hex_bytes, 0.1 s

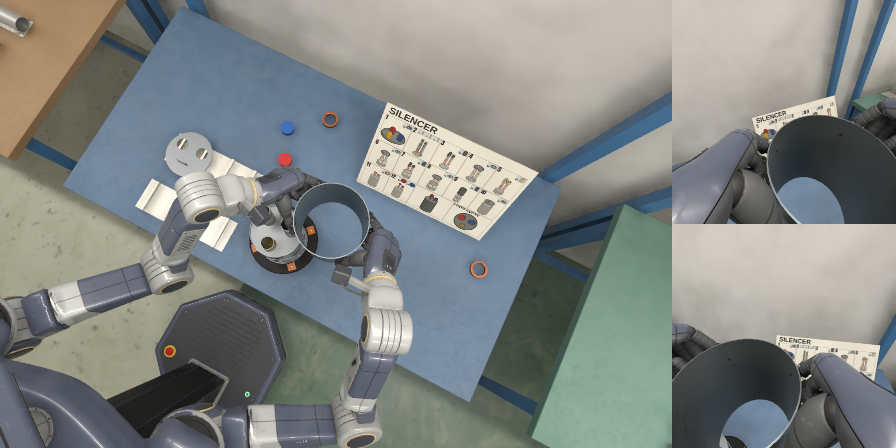R 41 814 121, -46 82 33, 58 0 81, 68, tips 8 -9 123, 13 105 124, 6 43 66, -10 41 61, -22 40 56. L -44 817 183, 48 82 -33, -56 -1 -83, 70, tips 6 11 123, 12 -103 124, 6 -46 64, -10 -42 57, -21 -41 52. Base. Camera 1260, 1 98 18, 100 -1 0

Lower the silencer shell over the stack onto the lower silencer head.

8008008007F580380875E7FA8388087FC7C780A8008017EE8008008008008008007FE7FC8038008008006C87FE8148007FF7EE8018038078168008008008008008007A58F67FE
